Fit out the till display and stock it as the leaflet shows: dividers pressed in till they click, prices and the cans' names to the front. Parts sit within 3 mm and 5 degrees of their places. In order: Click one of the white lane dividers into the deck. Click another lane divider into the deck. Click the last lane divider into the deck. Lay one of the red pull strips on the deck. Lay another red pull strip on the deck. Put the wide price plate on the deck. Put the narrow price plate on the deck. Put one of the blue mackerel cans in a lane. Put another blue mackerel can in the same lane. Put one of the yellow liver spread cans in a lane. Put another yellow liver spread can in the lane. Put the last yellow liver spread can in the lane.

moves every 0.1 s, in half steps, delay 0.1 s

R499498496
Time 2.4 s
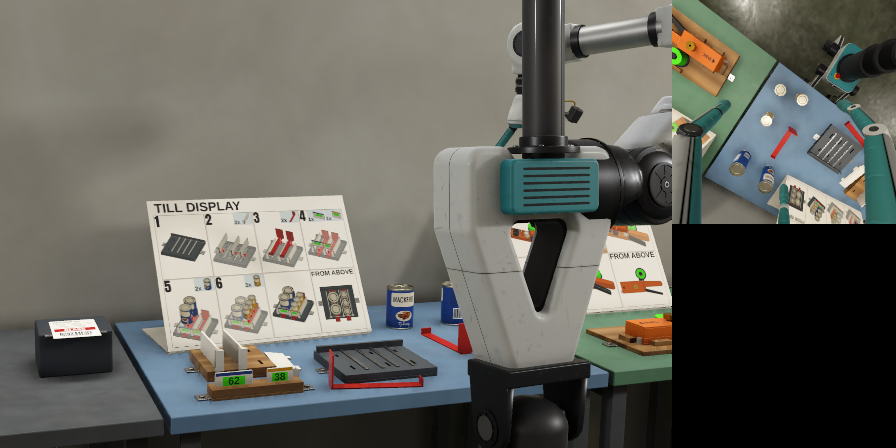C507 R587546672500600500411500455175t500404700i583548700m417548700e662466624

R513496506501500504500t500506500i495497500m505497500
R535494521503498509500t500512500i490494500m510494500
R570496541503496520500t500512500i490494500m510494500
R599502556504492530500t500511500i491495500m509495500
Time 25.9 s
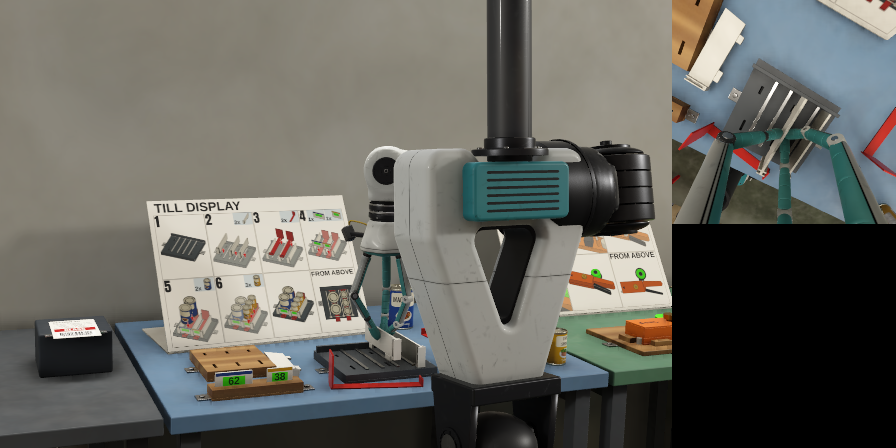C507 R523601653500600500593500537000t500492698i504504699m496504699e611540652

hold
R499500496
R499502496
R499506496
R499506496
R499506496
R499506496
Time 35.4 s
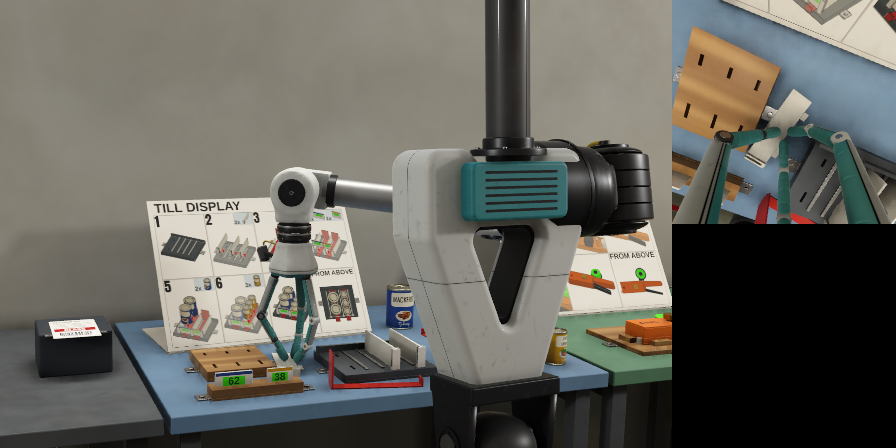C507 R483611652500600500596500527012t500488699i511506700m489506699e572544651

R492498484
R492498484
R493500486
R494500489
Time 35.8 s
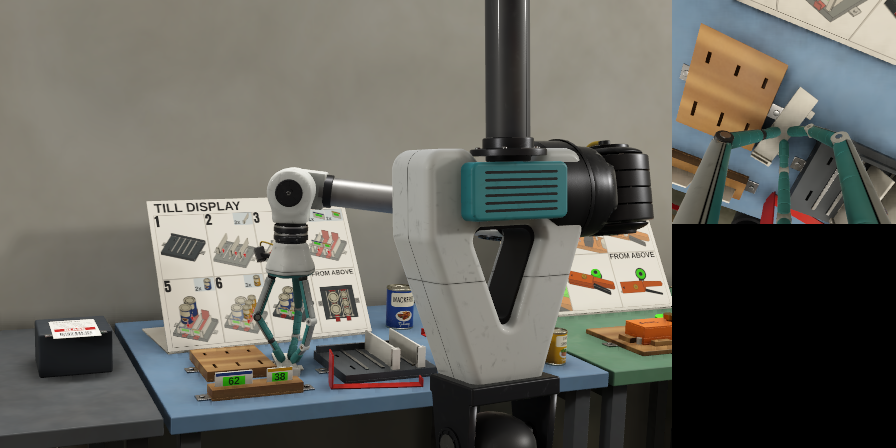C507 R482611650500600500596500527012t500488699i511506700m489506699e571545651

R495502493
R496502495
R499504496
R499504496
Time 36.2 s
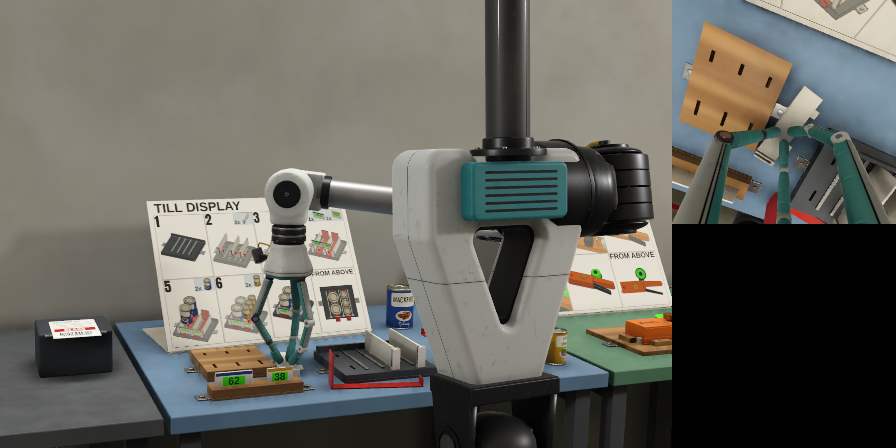C507 R481612649500600500596500527012t500488699i511506700m489506699e570545650

R499498498
hold
hold
Rt500499500
Rm499500501
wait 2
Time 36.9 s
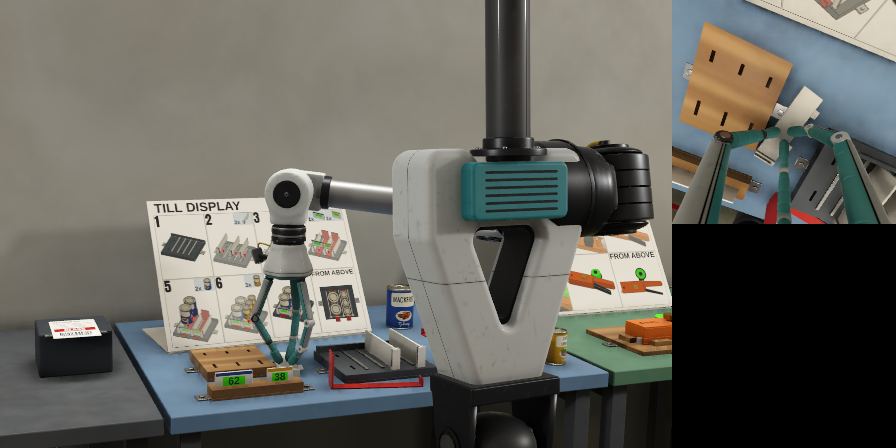C507 R481612649500600500596500527012t500487699i511506700m489506699e570545650

R501500497502498499500
hold
R504502499500496500500
R508502499500494500500t500501500
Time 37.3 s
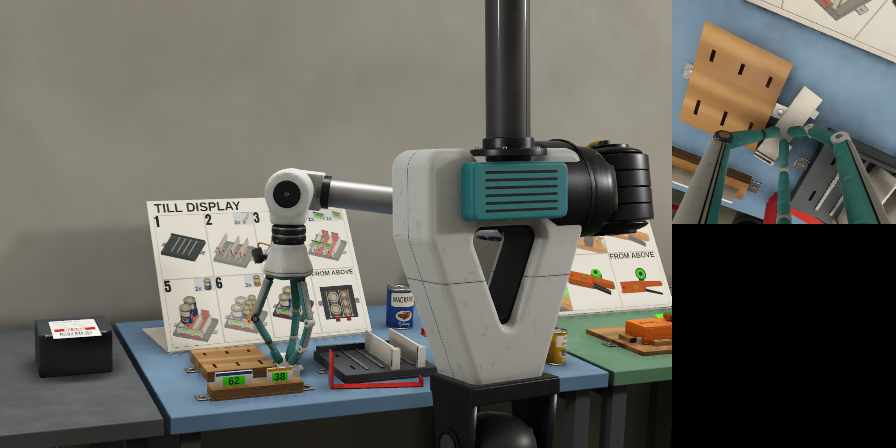C507 R481612649500600500596500528012t500487699i511506700m490506700e570545650

R511500502500494500500
R514500504500492500500
R514502504
R511502502500494500500m499502500
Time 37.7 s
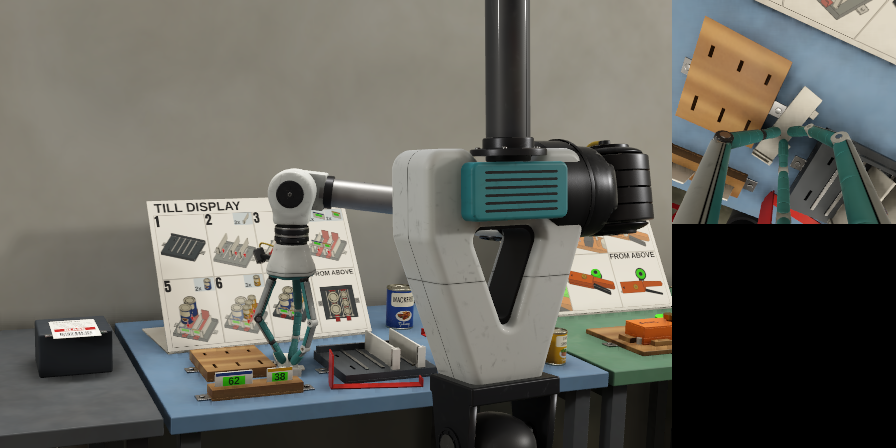C507 R482612649500600500595500531011t500488699i511506700m489505700e571545651

R509500501
R506500500500496500500
Rm499503501
hold
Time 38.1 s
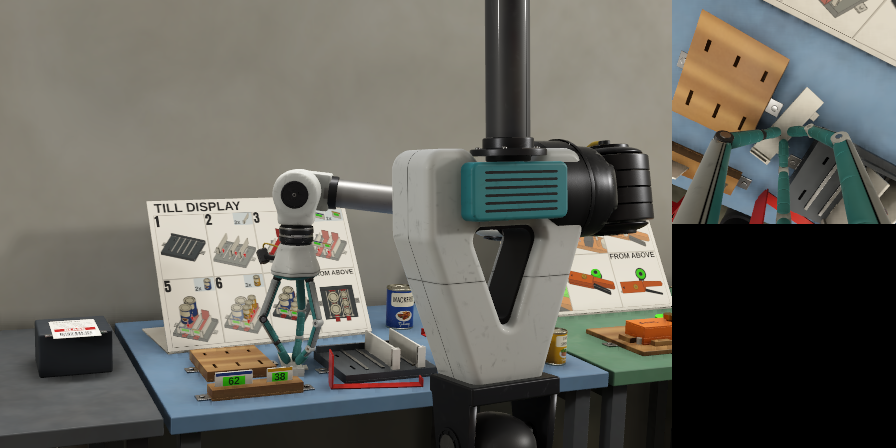C507 R484612650500600500594500534011t500488699i511506700m489505699e573545651

hold
R499496498t500497500i502501500m496504501
R499488498502502499500t500490500i507504500m490507501
R499474503502514499500t500484500i511507500m484511501
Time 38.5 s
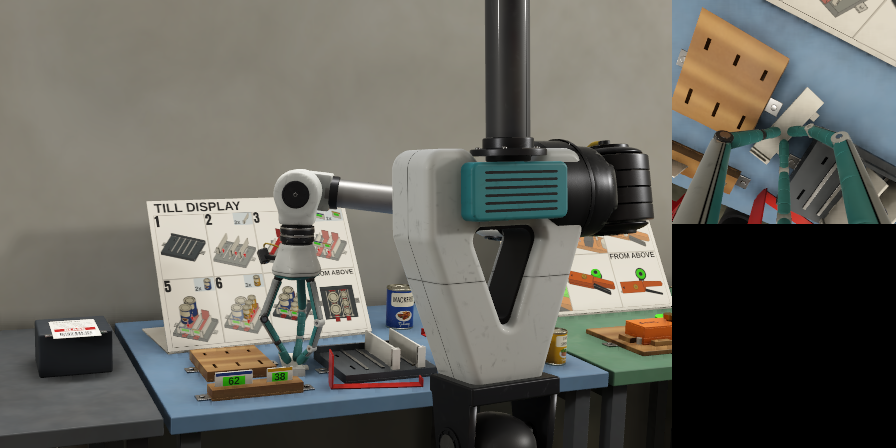C507 R484612650500600500594500534014t500486699i512507700m489507699e574545651

R496464508502526499500t500484500i514508500m483510500
R497478510499532498500t500486500i514508500m488506499
R497500510499532498500t500492500
R498512507m498500500
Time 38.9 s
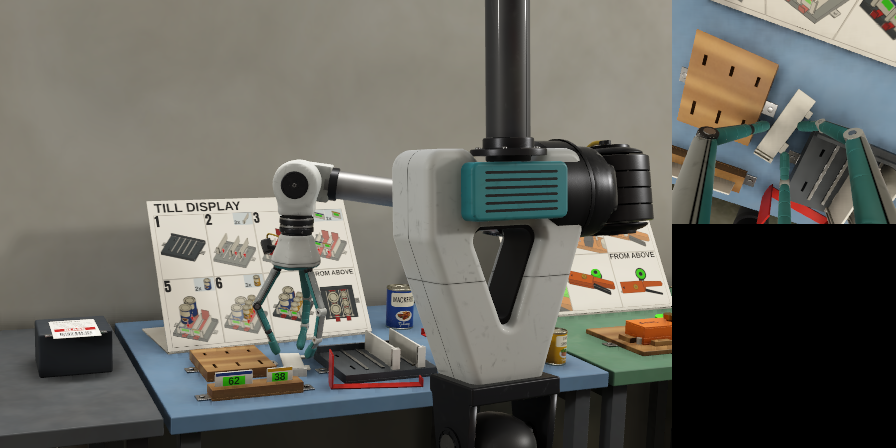C507 R484608651500600500598500521054t500467699i528516700m470518699e573543651

R499508503502512499500
hold
hold
hold
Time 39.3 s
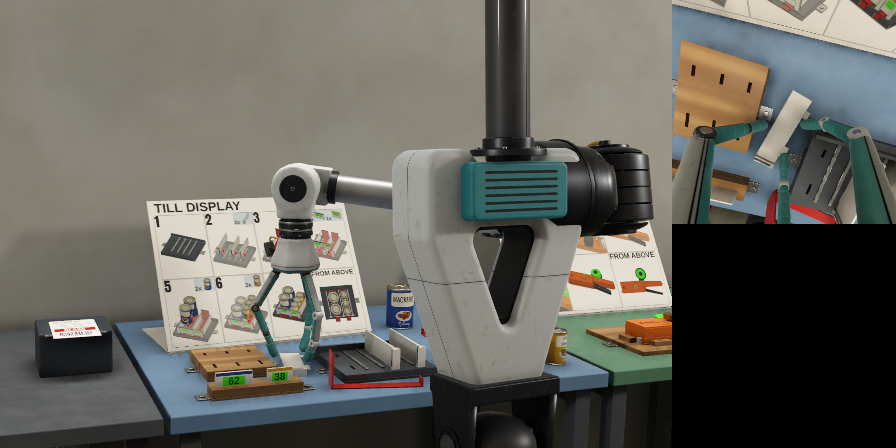C507 R484609652501600500599499514058t500465699i531518700m469518700e572544651

R501504497
R505508496
R505512496
R503512497
R501510497
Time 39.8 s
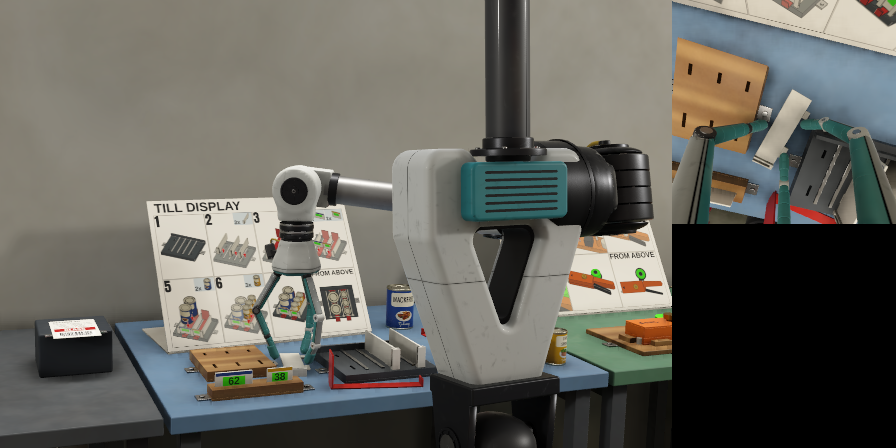C507 R485611652501600501599499514058t500465699i531518700m469518700e573544651

R504508499
R504506499
R504508499m500499500
R502506499
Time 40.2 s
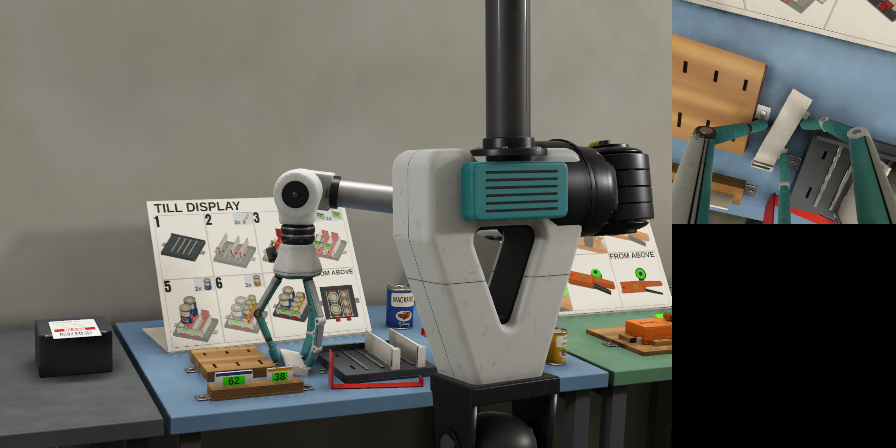C507 R485612652501600500599499514058t500465699i531518700m469519699e574545651

R502502499501500502500
hold
hold
Rm500499501
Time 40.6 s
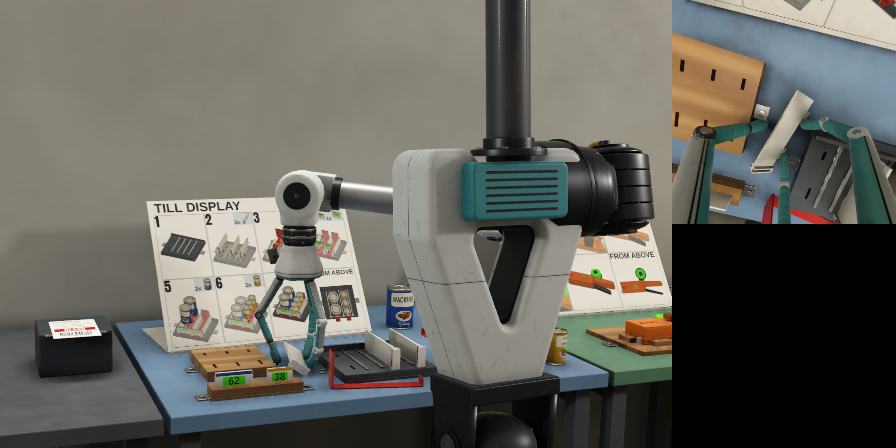C507 R486613652500600500599500514058t500465699i531518700m469518699e574545651

hold
Rt500505500i496497500m503497501
R501500496
R502500493t500505500i495497500m504497500
R504500492t500505500i495498500m504497500
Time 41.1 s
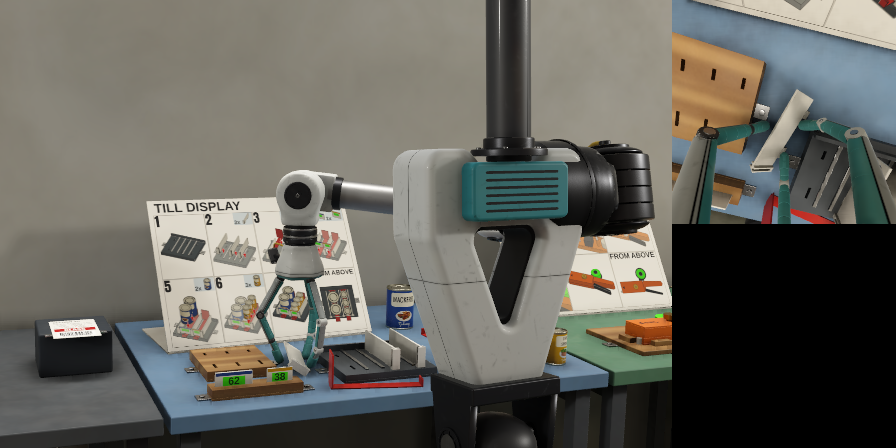C507 R486612652500600500599500514051t500469699i527515700m471517700e574545651

R506500492t500505500i495498500m504497500
R506498492t500505500i495498500m504498500
R505496490t500505500i496497500m504498500
R505496490t500505500i496497500m504498500
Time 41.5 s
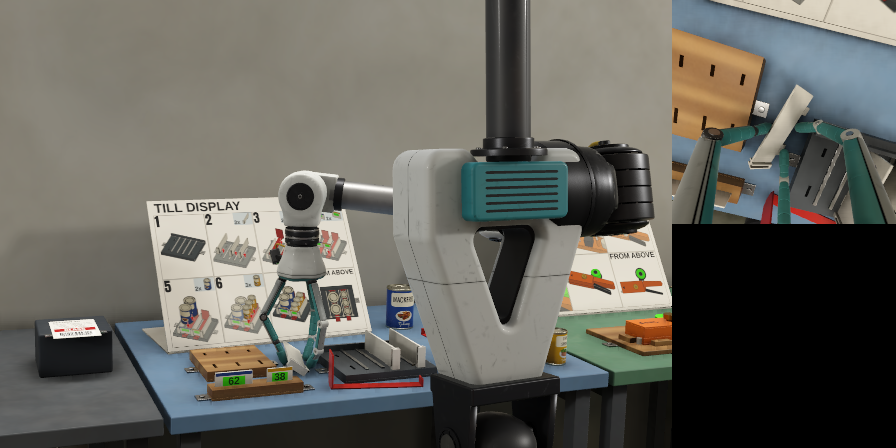C507 R487613651500600500599500514040t500475699i522513700m476514699e575546651

R503494490t500505500i496497500m504497500
R502490493t500505500i495497500m504497500
R498484494t500505500i495497500m504497500
R499482496t500505500i495497500m504498500
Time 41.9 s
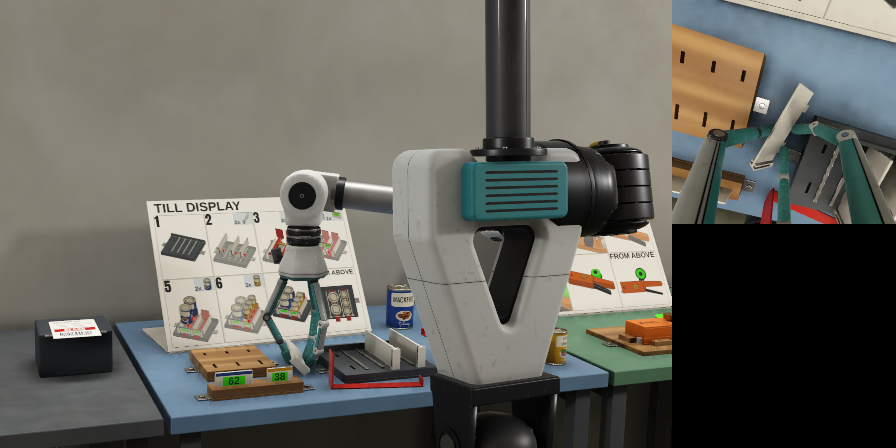C507 R487612650500600500599500514027t500481700i517509700m481511699e576545651

R499480498t500505500i495497500m504498500
R503482497t500505500i495497500m504498500
R504484499t500505500i495497500m504498500
R506486498t500505500i495497500m504498500
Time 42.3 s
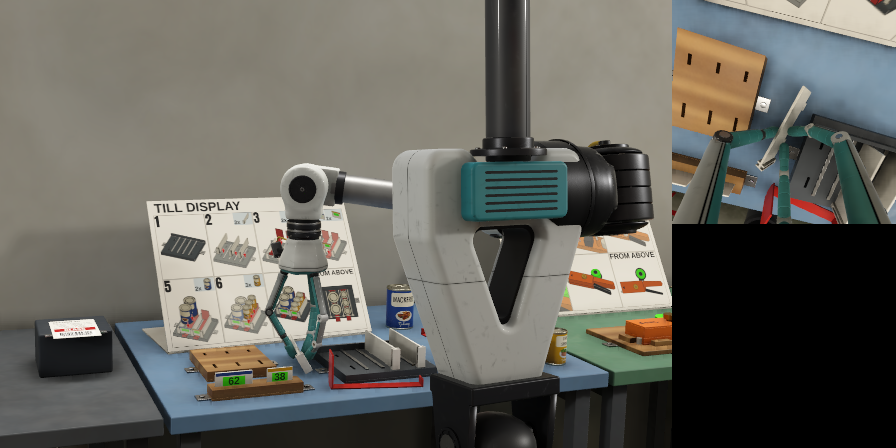C507 R487609650500600500599500514015t500487700i510506700m485509699e576544652

R506488500t500505500i495497500m504498500
R508490499t500505500i495497500m503498501
R506492498t500500499i499499499m504497500
R504492499t500499499m504497500
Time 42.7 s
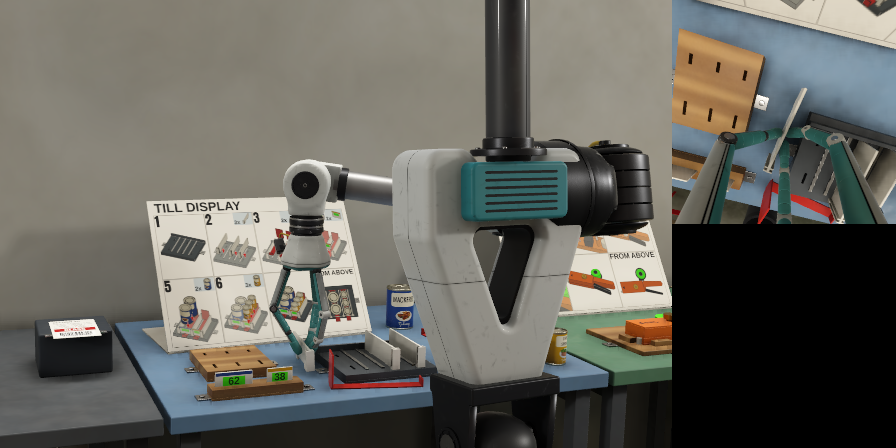C507 R489608650500600500599500514007t500491700i507505701m489507700e577543652

Rm505496499
Rm505497500
Rm505497500
Rm505497500
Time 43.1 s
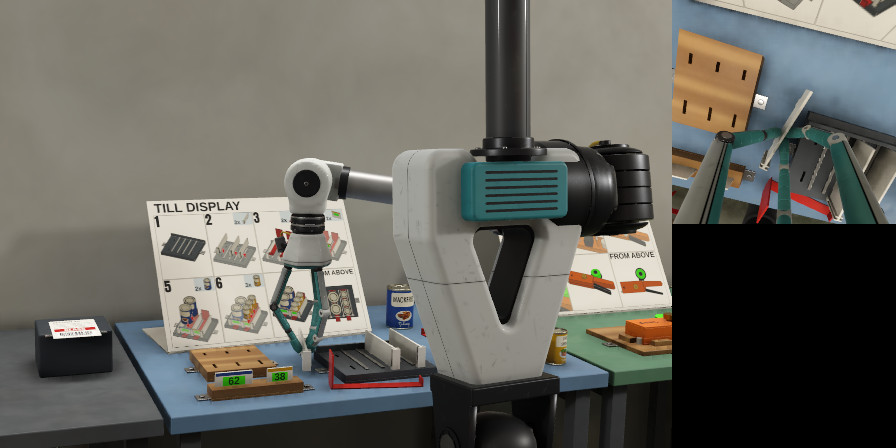C507 R489607650500600500599500514005t500489700i507504699m494504700e578543652

Rt500506498i493496497m507496496
Rt500512496i485492494m513492493
Rt500517493i479488490m519488489
hold
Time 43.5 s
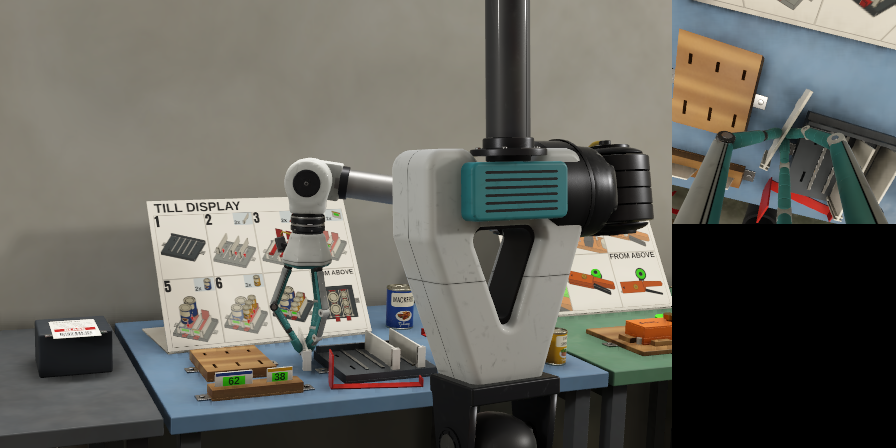C507 R489607650500600500599500514001t500491699i505503699m496503699e578543652

Rm519488490
R501498496
hold
hold
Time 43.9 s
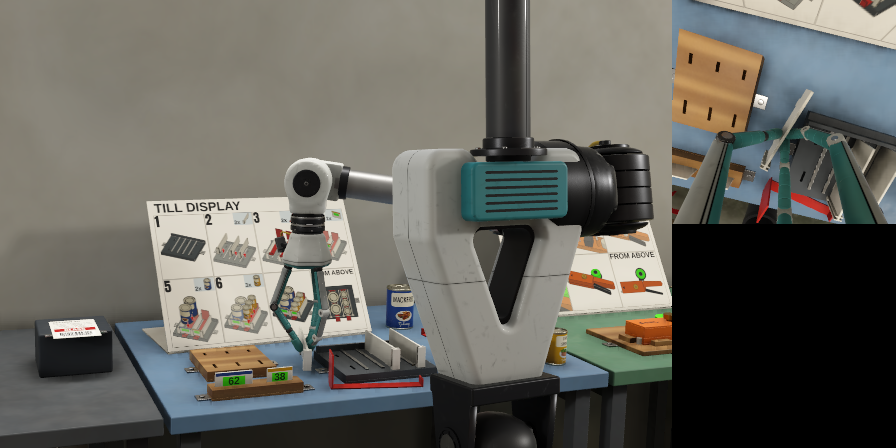C507 R489607650500600500599500514000t500492698i505503699m497503699e578543652

hold
R501480497499498498500
R507464495499496498500
R528450488497488499500
R554448479497480497500
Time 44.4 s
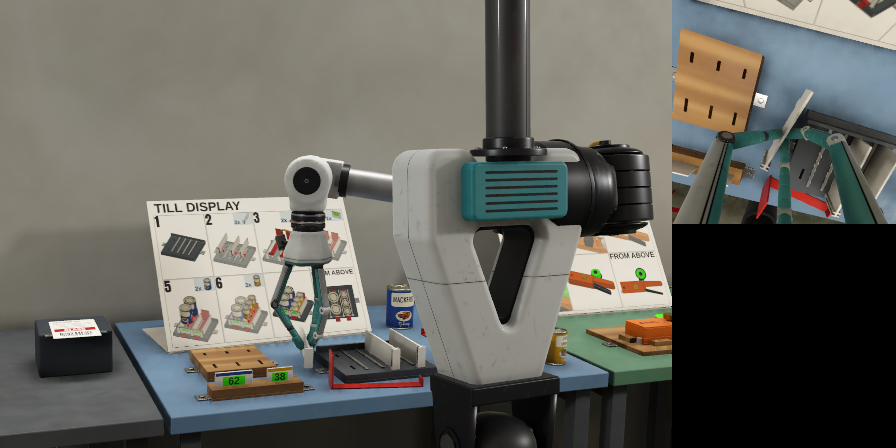C507 R490605650500600500599500515000t500492698i505503699m497503699e578542652

R579456472494472496500
R587468469494470494500e570480507
R577492473494474494500e565478504
R558512479496482495500e552486503
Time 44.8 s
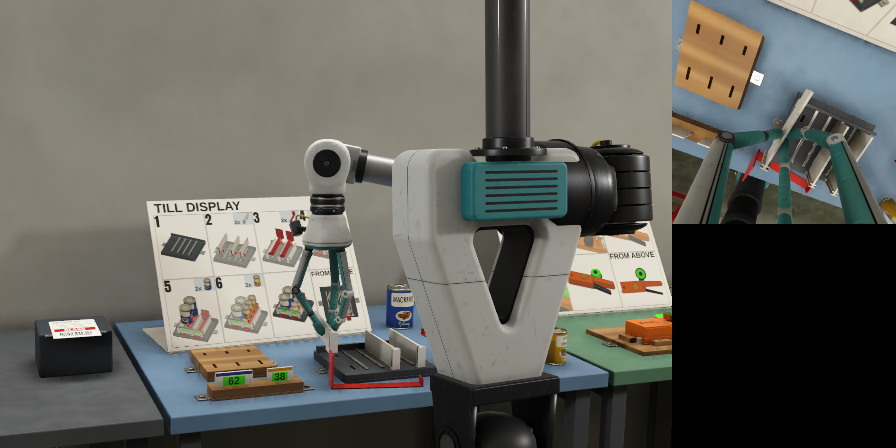C507 R500598647502600498596499528000t500492698i505503699m497503699e586539654

R533526486497490497500
R516530492
R504520494
R501510496
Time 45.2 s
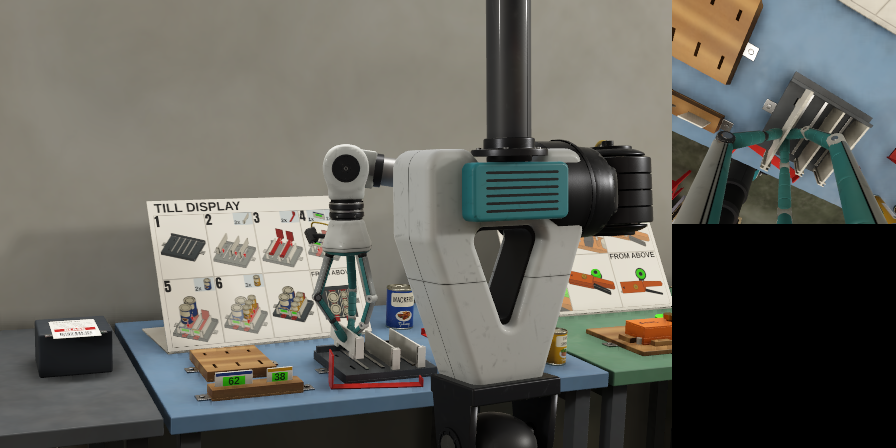C507 R508601644504600496593497536000t500492698i505503699m497503699e593538654

hold
hold
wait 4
R497500499
R497502499499500498500
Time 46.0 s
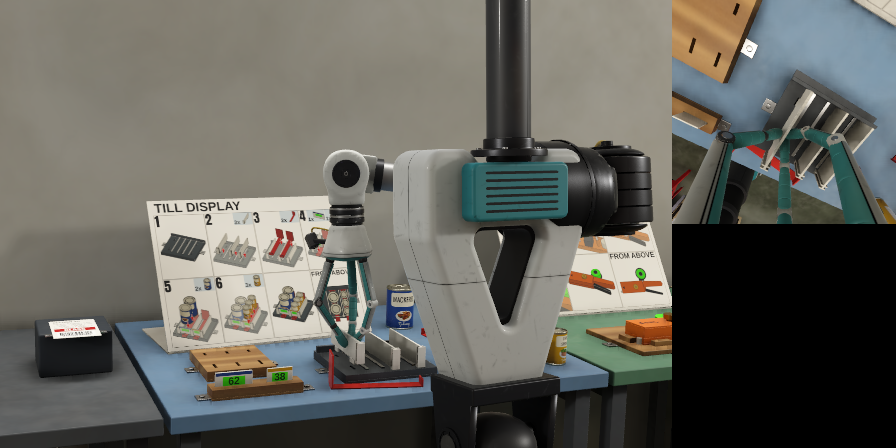C507 R508602644504600496593497536000t500492698i505503699m497503699e593538654

R497504499
R499506498
R499506496
R499506498
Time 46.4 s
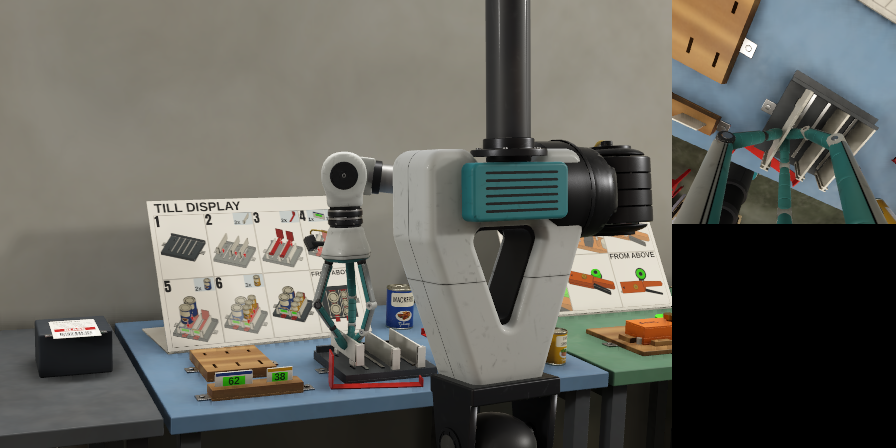C507 R508604644505600496593497536000t500492698i505503699m497503699e592539654

R499506498
R499508498
hold
hold
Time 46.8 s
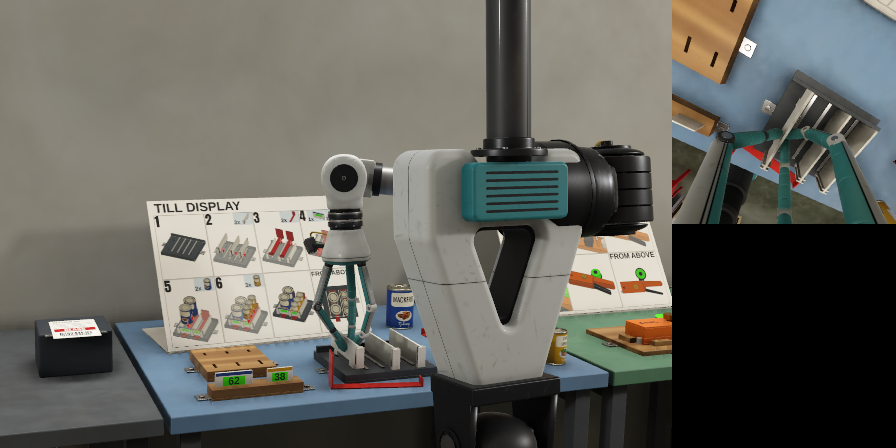C507 R508604644505600496593497536000t500492698i504503698m497503699e592539654

hold
R499500498498500501500
R499494498
R499490498
R499488496
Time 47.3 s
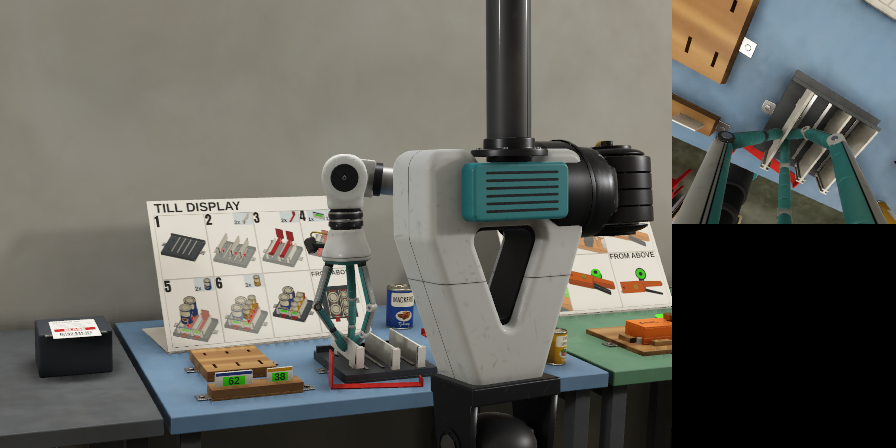C507 R508604644505600495593497536000t500492698i504503698m497503699e593539654

hold
hold
R499496498499498498500
hold
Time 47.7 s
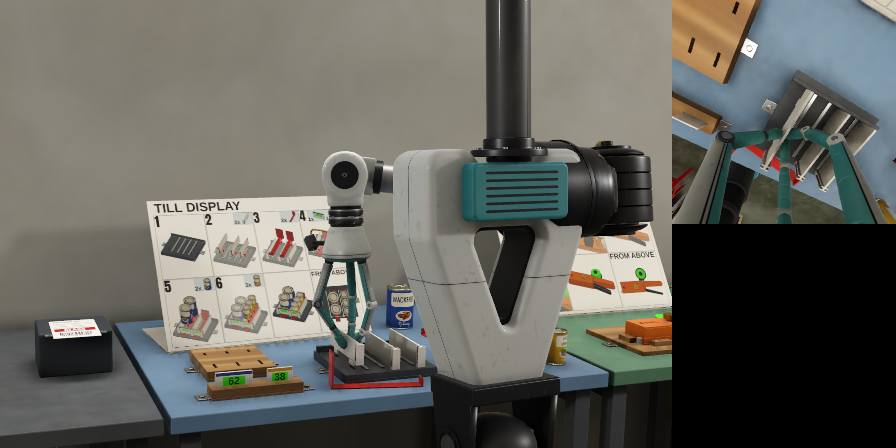C507 R508603644505600495593497536000t500492698i504503698m497503699e593539654

hold
R499498498500500500500
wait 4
R501498496502502499500
hold
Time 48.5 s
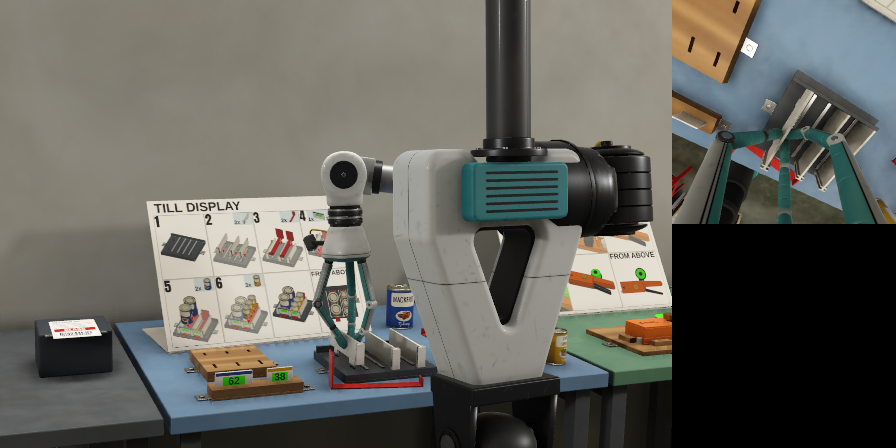C507 R508603644505600494593497537000t500492698i504503698m497503699e592539654

R501500496
R499502496
R499504496
R499506496
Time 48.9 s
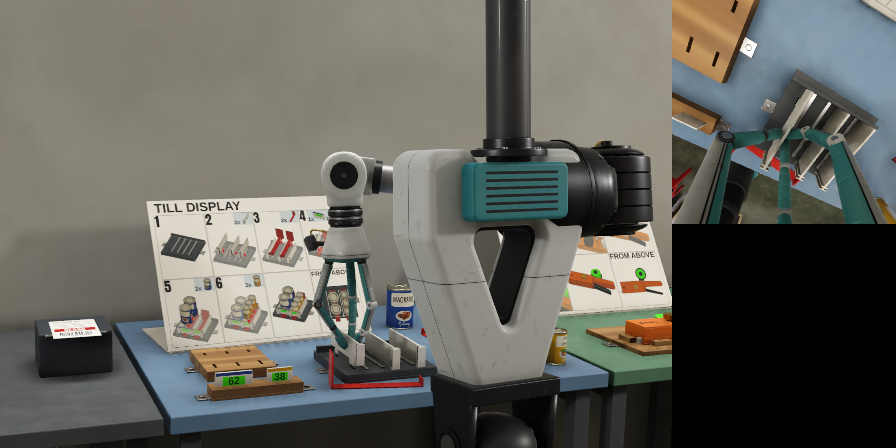C507 R508603644505600495593497536000t500492698i504503698m497503699e592539654

R499508498
R499508498
hold
hold
